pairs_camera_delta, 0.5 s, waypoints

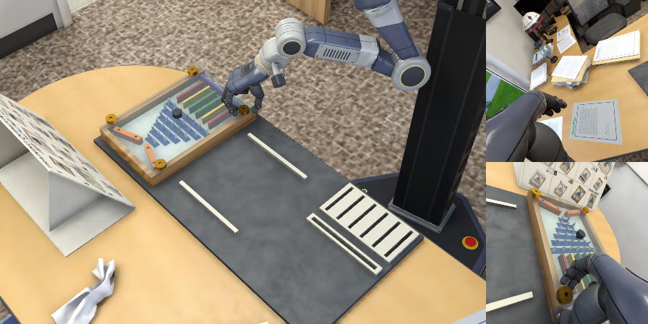R 4 -132 1593, 5 65 76, -100 1 6, 33, tips 15 23 124, 24 71 125, 6 71 126, -10 41 62, -21 40 56. L 529 10 989, 4 65 76, 58 -64 51, 96, tips 15 12 123, 21 -106 124, 4 -106 125, -13 -107 122, -28 -104 102. Base. Camera 1189, -4 -65 -76

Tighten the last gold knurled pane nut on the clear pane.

R: position x=-2 y=-1 z=+1 rotation rx=-2.8 ry=-38.8 rz=-43.9 grip=-10 thumb thumb_x=+0 thumb_y=+5 thumb_z=+0 index index_x=+0 index_y=-4 index_z=+0 middle middle_x=+0 middle_y=-6 middle_z=+0 ring ring_x=+0 ring_y=-1 ring_z=+3 little little_x=+1 little_y=+0 little_z=+4 | L: position x=-1 y=+0 z=+0 rotation rx=-0.1 ry=+0.1 rz=-0.1 | base forward=+0 left=+0 turn_left=+0.0
